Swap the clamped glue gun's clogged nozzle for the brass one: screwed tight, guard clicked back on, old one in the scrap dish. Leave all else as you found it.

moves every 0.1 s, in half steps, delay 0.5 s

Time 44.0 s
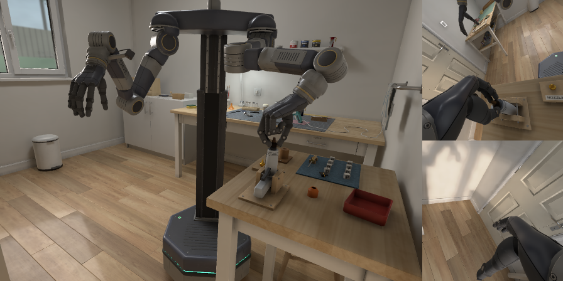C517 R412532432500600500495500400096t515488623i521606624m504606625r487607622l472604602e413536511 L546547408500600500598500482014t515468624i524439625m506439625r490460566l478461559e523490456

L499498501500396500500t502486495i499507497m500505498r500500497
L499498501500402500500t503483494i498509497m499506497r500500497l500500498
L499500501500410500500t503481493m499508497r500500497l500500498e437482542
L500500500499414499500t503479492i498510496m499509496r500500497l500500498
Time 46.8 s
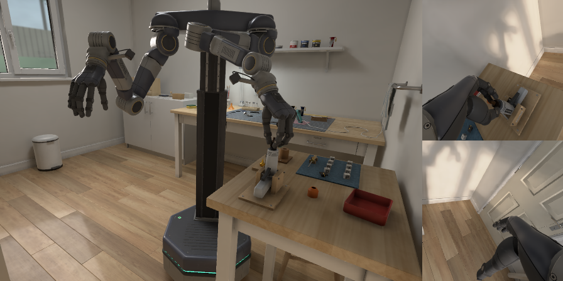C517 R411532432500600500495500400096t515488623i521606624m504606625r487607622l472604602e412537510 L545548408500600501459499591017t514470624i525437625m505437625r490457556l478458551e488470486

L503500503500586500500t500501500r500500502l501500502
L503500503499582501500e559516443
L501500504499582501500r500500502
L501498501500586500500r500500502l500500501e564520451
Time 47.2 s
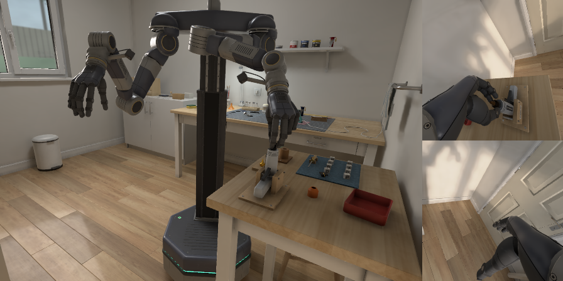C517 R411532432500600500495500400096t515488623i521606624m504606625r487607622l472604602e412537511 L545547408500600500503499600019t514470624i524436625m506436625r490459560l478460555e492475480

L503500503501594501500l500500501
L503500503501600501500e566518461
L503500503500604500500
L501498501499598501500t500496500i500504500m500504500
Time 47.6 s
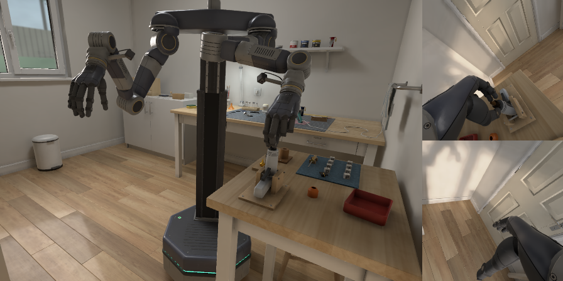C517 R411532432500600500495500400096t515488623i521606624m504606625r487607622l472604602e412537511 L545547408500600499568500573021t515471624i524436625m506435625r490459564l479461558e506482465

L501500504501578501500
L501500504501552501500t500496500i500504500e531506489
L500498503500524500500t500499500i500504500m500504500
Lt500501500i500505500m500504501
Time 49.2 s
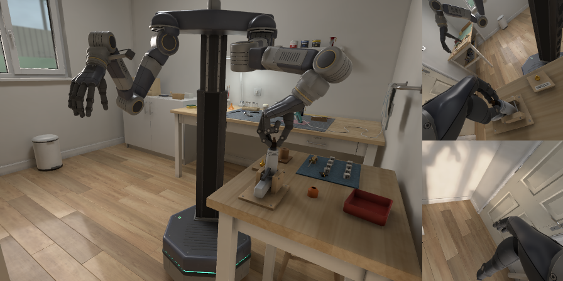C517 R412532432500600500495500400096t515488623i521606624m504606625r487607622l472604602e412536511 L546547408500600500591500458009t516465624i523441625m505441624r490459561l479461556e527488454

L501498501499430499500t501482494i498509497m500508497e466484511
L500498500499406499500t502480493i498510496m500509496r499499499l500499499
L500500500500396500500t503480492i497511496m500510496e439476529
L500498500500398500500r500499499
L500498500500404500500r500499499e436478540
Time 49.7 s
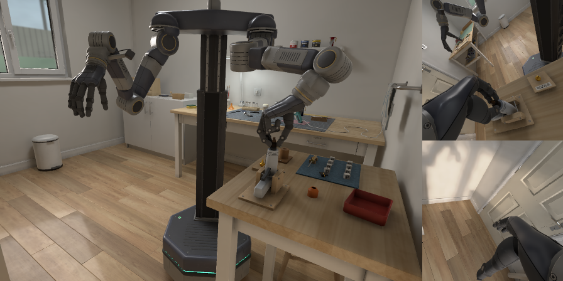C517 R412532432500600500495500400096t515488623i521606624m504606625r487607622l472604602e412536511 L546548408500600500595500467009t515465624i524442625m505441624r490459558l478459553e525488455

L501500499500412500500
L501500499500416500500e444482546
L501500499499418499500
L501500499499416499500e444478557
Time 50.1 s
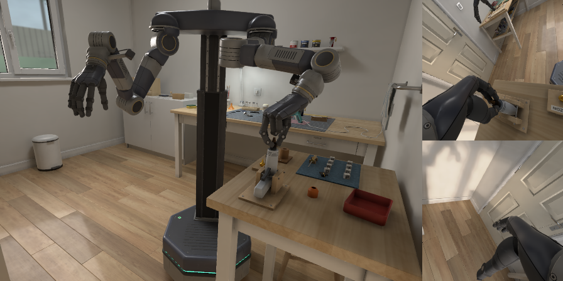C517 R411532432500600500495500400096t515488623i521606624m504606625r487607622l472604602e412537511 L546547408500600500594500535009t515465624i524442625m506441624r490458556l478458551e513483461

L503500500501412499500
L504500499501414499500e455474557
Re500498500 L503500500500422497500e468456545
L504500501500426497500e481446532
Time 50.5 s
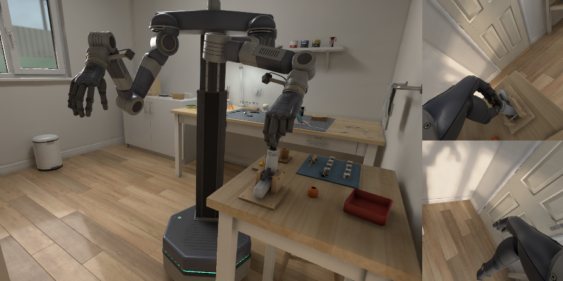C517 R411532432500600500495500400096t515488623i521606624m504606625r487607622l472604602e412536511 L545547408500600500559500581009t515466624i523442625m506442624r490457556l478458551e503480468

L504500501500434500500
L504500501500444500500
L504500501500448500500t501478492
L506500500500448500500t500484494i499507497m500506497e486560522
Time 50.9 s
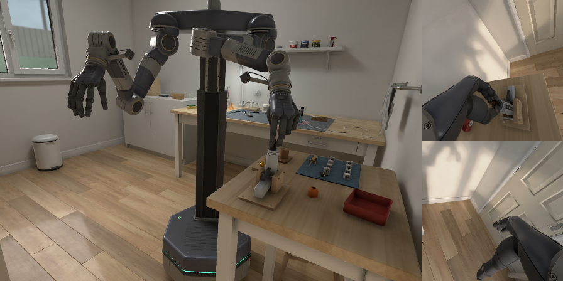C517 R411532432500600500495500400096t515488623i521606624m504606625r487607622l472604602e412536511 L545547408500600501491499600009t515466624i523443625m506442624r490457556l478458551e490472483

L506500500500446500500t501483494e490586521
L504500501500444500500t502481493i499508497m500507496
L504500501500472500500t501491497i499503499m500504498
L504500501500518500500t501500500i499499500m500501500
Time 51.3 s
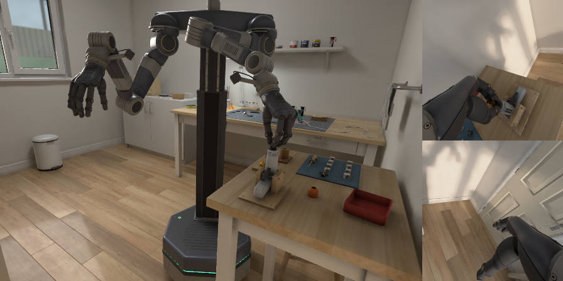C517 R411532432500600500495500400096t515488623i521606624m504606625r487607622l472604602e412536511 L545547408500600501447499585009t515466624i523443625m506442624r490457556l478458551e488468488

L504500501500546500500t501502500i499498500m500499500
L504500504500556500500t500502500i500497500m500497500
L503500503501558501500t500502500i500496500m500496500e509466478
L503500503500558500500
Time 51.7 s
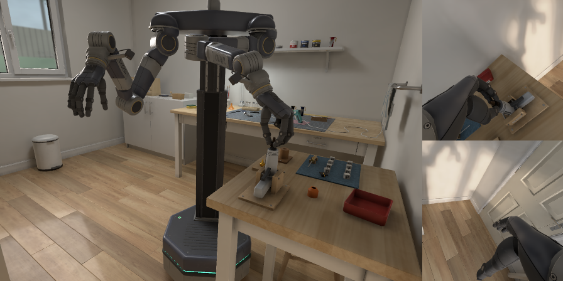C517 R411532432500600500495500400096t515488623i521606624m504606625r487607622l472604602e412536511 L545547408500600500420500559009t514466624i524443624m506441624r490457556l478458551e486481491

L503500503500562500500
L501498501500570500500i500499500r500501502l500501501
L503498500497574500500i500498501m500499501r500502504l501502503e525526459
Re500500500 L501498501499580501500m500498501r500501503l501502506
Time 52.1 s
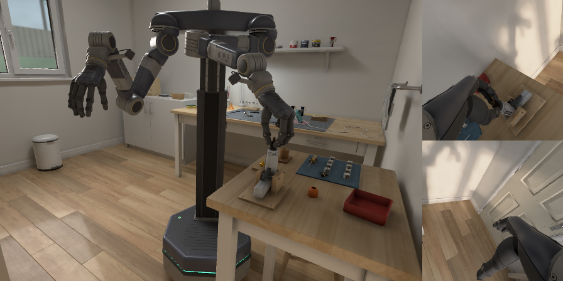C517 R411532432500600500495500400096t515488623i521606624m504606625r487607622l472604602e412536511 L545547408500600500439500579014t515470624i523441625m506440624r490457556l478458551e486474489

L501498501500586500500r500501506l500500504
L501498501500586500500l500500502
L503502503499584501500r500501505l500500502
L503500503500582503500i500499500r500500502e559516446
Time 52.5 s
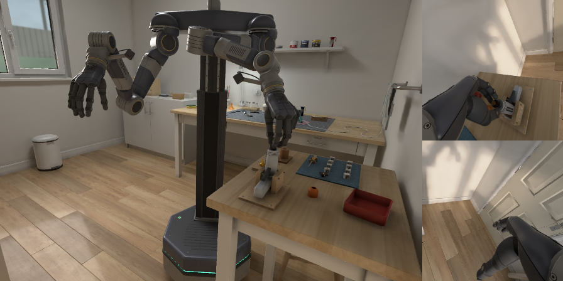C517 R411532432500600500495500400096t515488623i521606624m504606625r487607622l472604602e412537510 L546547408501600501489499599018t514471624i523438625m506437624r490458557l478459552e491476482

L501500504501584501500r500500502
L501498501500590500500l501500501e564518454
L503500503500596500500t501498500i500503500m501502500l501501502
L503500503501602501500t501496500i500505500m501505500e571522461
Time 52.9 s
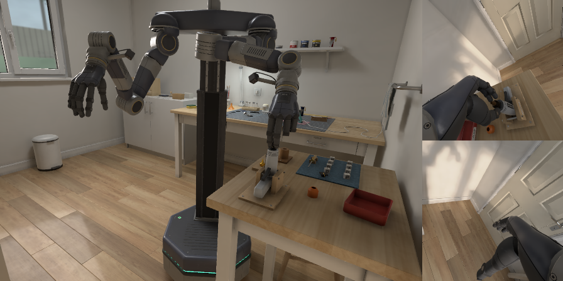C517 R411532432500600500495500400096t515488623i521606624m504606625r487607622l472604602e412536511 L546547408501600500542499591020t514471624i523436626m506436625r490459563l478460557e499480472

L503500503501606501500i500506500m500505500
L503500503500590500500t500496500i500506500m500505500
L501500504500564500500i500501499m500505500e533506488
L501500504500518500500t500495499i499505498m500503499l500500499
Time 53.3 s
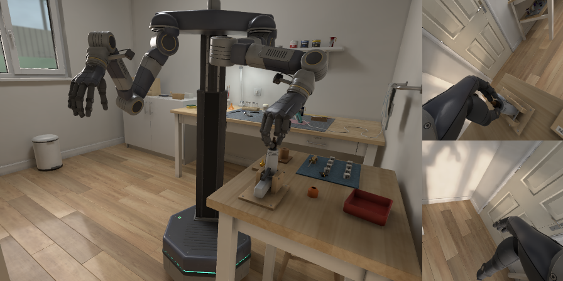C517 R411532432500600500495500400096t515488623i521606624m504606625r487607622l472604602e412537511 L545547408501600499593500538021t515471624i523435626m506436625r490460566l479460559e515486460

L501498501499472501500t501486495i499509497m499506496r500500497l500500498
L501498501499432501500t502477491i498513495m499510494l501500497
L501498501500404500500t502481493i498511496m500508496r500500497e450482520
L499498501500396500500m500509496r500500497l501499497
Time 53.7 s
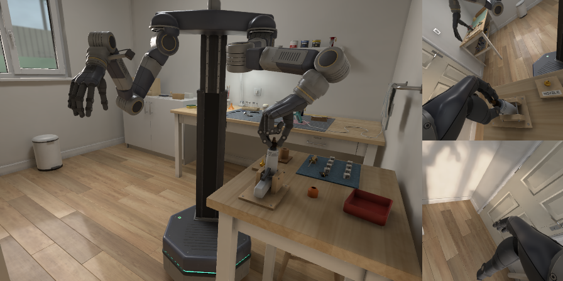C517 R411532432500600500495500400096t515488623i521606624m504606625r487607622l472604602e412536511 L546547408500600500595500468012t515467624i524440626m506441626r490460566l479461560e526489455

L499498501500398500500t502480492i497512496m500510495r500500497e437476533
L500498500500406500500r500500497l500500498
L500498500500414500500r500500497l500500498e439478543
L501498501499418499500t503478492l500500498
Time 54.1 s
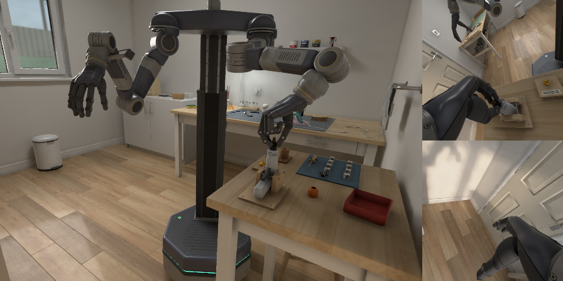C517 R412532432500600500495500400096t515488623i521606624m504606625r487607622l472604602e412536511 L546548408500600500600500497009t515465624i524441625m506442625r490460563l479461557e519487458

L501498501499420499500e444482552
L500500500500418500500r500499498l500499498
L501500501500412500500e450480560
L501498501501416499500
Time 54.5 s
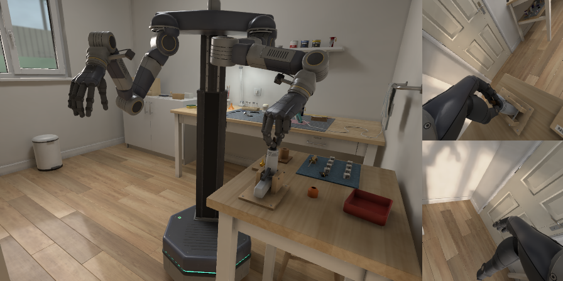C517 R411532432500600500495500400096t515488623i521606624m504606625r487607622l472604602e412537511 L546547408500600500575500566009t515466624i523441625m507442625r490460560l479460554e506483466

L501500501501424499500t504478491m499509496r499499499l500499499e467458543
Re499498499 L501500501501428499500e481446529
L501500501501434499500
L501500499499442499500r500498499
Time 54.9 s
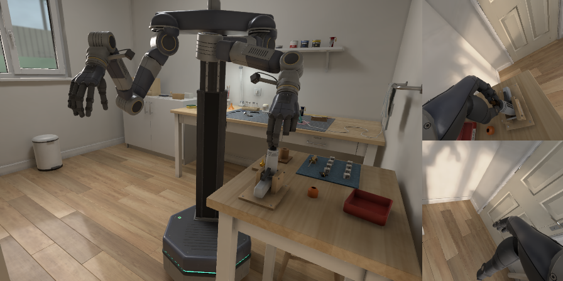C517 R411532432500600500495500400096t515488623i521606624m504606625r487607622l472604602e412536511 L546547408500600500522500598009t515466624i523442625m507442624r490459557l479460552e494478478

L501498499499446499500
L503498500500446500500
L503498500500444500500
L503500500500444500500
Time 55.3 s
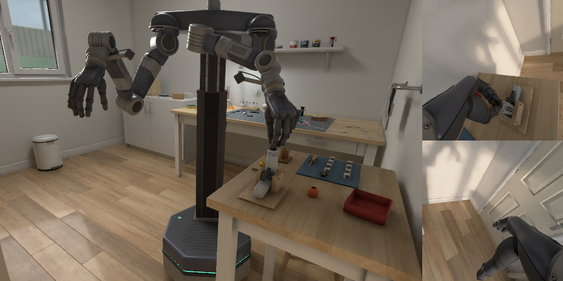C517 R411532432500600500495500400096t515488623i521606624m504606625r487607622l472604602e412536511 L546547408500600501465499594009t515465624i523441626m506442625r490458556l478458551e488469486

L504500499500462500500
hold
L504498501500496500500
hold
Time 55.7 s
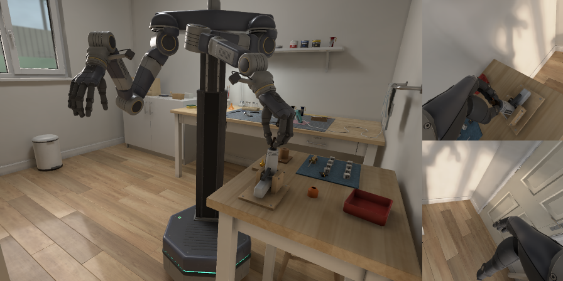C517 R411532432500600500495500400096t515488623i521606624m504606625r487607622l472604602e412536511 L545547408500600501430499572009t516465624i523441626m506442625r490457556l478458551e486476490

hold
L504496499
L503492500
L504492501
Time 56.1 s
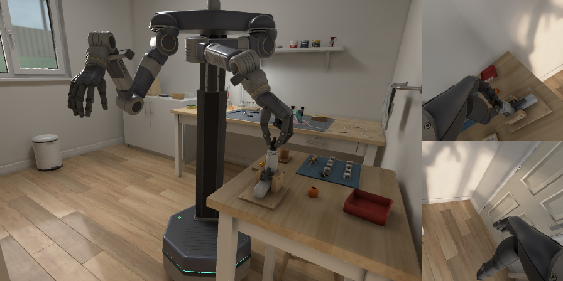C517 R411532432500600500495500400096t515488623i521606624m504606625r487607622l472604602e412536511 L545547408500600500416500554009t515466624i523441626m506442625r490457556l478458551e486481491

hold
hold
hold
hold
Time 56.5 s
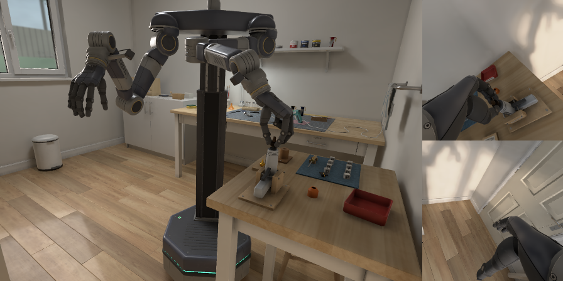C517 R411532432500600500495500400096t515488623i521606624m504606625r487607622l472604602e412536511 L545546408500600500416500554009t516465624i523441626m506442625r490457556l478458551e486481491

Lt502479492
hold
L501498501
hold
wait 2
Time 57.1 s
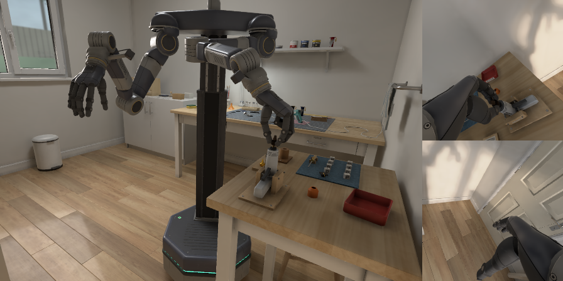C517 R411532432500600500495500400096t515488623i521606624m504606625r487607622l472604602e412536511 L546546408500600500416500554009t516465624i523441626m506442625r490457556l478458551e486481491

L503492503500502500500t502481493i499511496m499508497
L503484503t502482494i499510496m499507497
L501466501t501483494
L503450503500502500500t502484494i498509496
L507440502t502485495i498509497e499464499
L514438497500502500500e502460490
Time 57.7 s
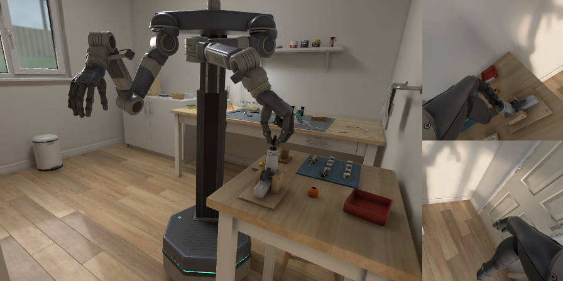C517 R411532432500600500495500400096t515488623i521606624m504606625r487607622l472604602e412536511 L546545408500600501416500555009t515465624i524441626m506442625r490457556l478458551e486481491

L528448489500502500500m500507497e510468479
L546466484500502500500e519476465
L564482474500502500500t502485495m500506497e530480448
L581494466500504500500
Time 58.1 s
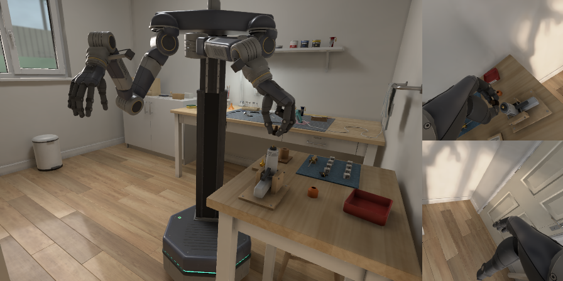C517 R411532432500600500495500400096t515488623i521606624m504606625r487607622l472604602e412536511 L546536408500600501417500556009t515465623i524441625m505442625r490457556l478458551e486475491

L592498463
L597500462499502501500e559490429
L597500462e566490430
L597498462499502501500e572492436
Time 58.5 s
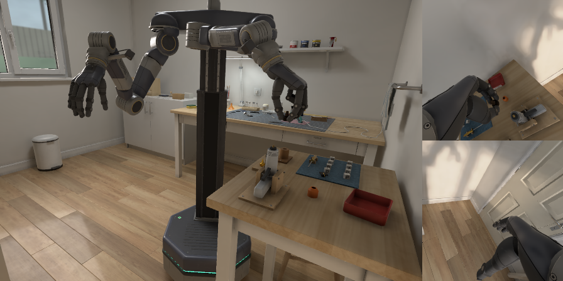C517 R411532432500600500495500400096t515488623i521606624m504606625r487607622l472604602e412536511 L555528404501600501418500557009t515465624i524441625m505442625r490457556l478458551e490469484

L597498462499504499500e577496439
L594500462e580500445
L587502466
L575508471500502500500
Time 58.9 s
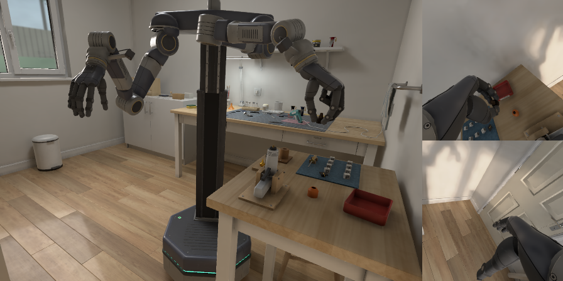C517 R411532432500600500495500400096t515488623i521606624m504606625r487607622l472604602e412536511 L575528395500600501419499558009t515465624i524441625m505442625r490457556l478458551e503467468

L555520480
L537538486497502500500
L518560493497502500500
L507578499499502499500e514542495
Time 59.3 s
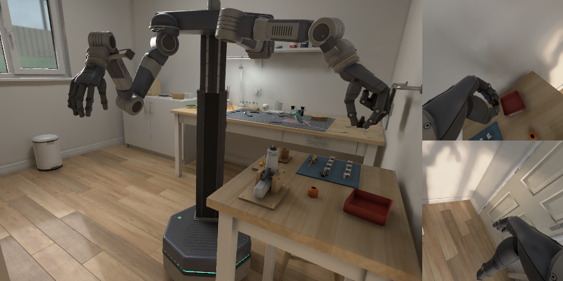C517 R411532432500600500495500400096t515488623i521606624m504606625r487607622l472604602e412537511 L596528386500600501420500560009t515465624i524441625m505442625r490457556l478458551e520466456

L503592503499502499500e513546496
Re501500499 L500598503500504500500e517554497
L500596503e521556499
L501586501
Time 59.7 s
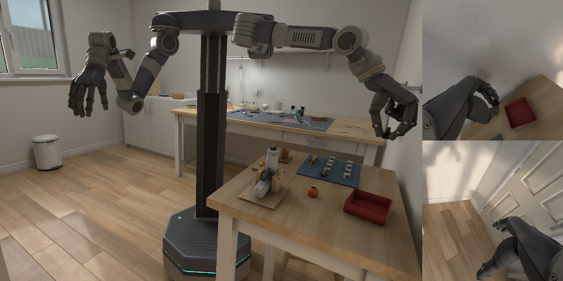C517 R412532432500600500495500400096t515488623i521606624m504606625r487607622l472604602e412537511 L604534383500600500421500561009t515465624i524441625m505442625r490457556l478458551e528470452

L501570504499502501500
L501548504
L500528503499502499500
L499514501
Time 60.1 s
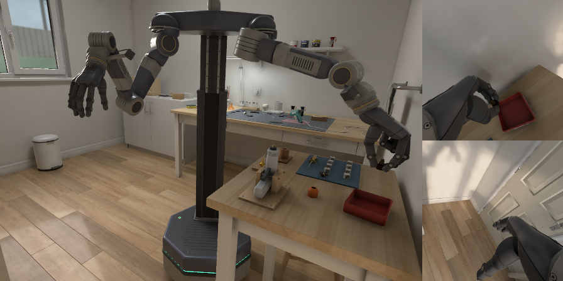C517 R412532432500600500495500400096t515488623i521606624m504606625r487607622l472604602e412536511 L605557382500600501422500563009t515465624i524441625m505442625r490457556l478458551e532482452

hold
hold
Lt503486495i497510496
hold
